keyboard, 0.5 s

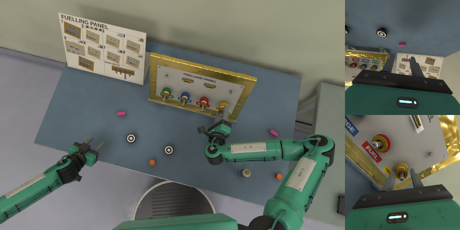R 219 1139 319, 25 30 92, 44 -88 17, 44. L -336 1163 191, 30 71 64, -90 -1 43, 44. Base. Camera 1324, 0 97 26, 100 0 0

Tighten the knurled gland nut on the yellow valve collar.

R> k2 q2 l7
